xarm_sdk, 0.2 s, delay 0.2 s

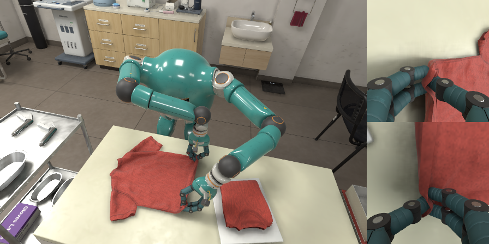R 405 179 797, 3 3 -100, 0 -100 -3, 0, tips 0 -4 142, 12 6 145, -12 5 144. L 644 177 801, 26 -52 -81, -9 -85 52, 0, tips 0 6 143, 12 -6 145, -12 -5 144. Base. Camera 1054 224 1545, -75 -14 -64, -22 97 5
right.set_servo_cartesian([404.6, 179.0, 796.9, -178.6, -2.0, 0.1])
right.set_gripper_position(0)
right.move_thumb(0.0, -4.3, 142.0)
right.move_index(11.5, 6.3, 145.1)
right.move_middle(-11.5, 5.1, 144.0)
left.set_servo_cartesian([644.4, 177.3, 801.2, 147.6, -15.5, 3.9])
left.set_gripper_position(0)
left.move_thumb(0.0, 6.0, 142.7)
left.move_index(11.5, -5.7, 144.7)
left.move_middle(-11.5, -5.2, 144.4)
base.move(0.0, 0.0, 0.0)

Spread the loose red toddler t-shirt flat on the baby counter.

right.set_servo_cartesian([403.9, 184.8, 793.3, -178.3, -2.0, 0.2])
right.move_thumb(0.0, 14.5, 130.4)
right.move_index(11.5, -12.6, 135.0)
right.move_middle(-11.5, -11.4, 135.4)
left.set_servo_cartesian([644.6, 180.3, 797.5, 147.7, -15.6, 3.9])
left.move_thumb(0.0, -15.1, 129.7)
left.move_index(11.5, 12.0, 135.5)
left.move_middle(-11.5, 11.1, 136.1)
base.move(0.0, -0.1, 0.0)
